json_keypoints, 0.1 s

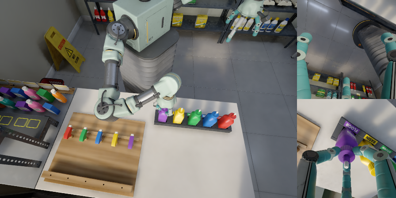R 408 -253 162, 0 0 -100, 79 62 0, 29, tips 0 -22 145, 20 11 145, -19 11 145. L 451 200 415, 0 0 -100, 0 -100 0, 142, tips 0 82 147, 71 -41 147, -71 -41 147. Base. Camera 581 -548 879, -34 34 -88, 72 69 -1
{"right": {"points": [408.0, -252.6, 281.9, 388.5, -267.6, 162.0, 426.7, -237.6, 161.9], "thumb": [0.0, -22.4, 145.5], "index": [19.5, 11.1, 145.1], "middle": [-18.8, 11.5, 145.4]}, "left": {"points": [451.7, 199.9, 535.4, 451.5, 119.0, 415.3, 451.4, 281.1, 415.5], "thumb": [0.0, 82.0, 146.6], "index": [71.1, -41.0, 146.5], "middle": [-71.1, -41.0, 146.5]}, "base": [0.0, 0.0, 0.000]}

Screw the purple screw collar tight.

{"right": {"points": [408.4, -252.5, 280.6, 394.7, -263.3, 160.7, 420.9, -241.6, 160.6], "thumb": [0.0, -17.9, 143.5], "index": [12.5, 8.1, 142.1], "middle": [-12.8, 7.0, 142.4]}, "left": {"points": [451.8, 199.7, 535.4, 451.8, 118.7, 415.3, 451.7, 280.8, 415.4]}}
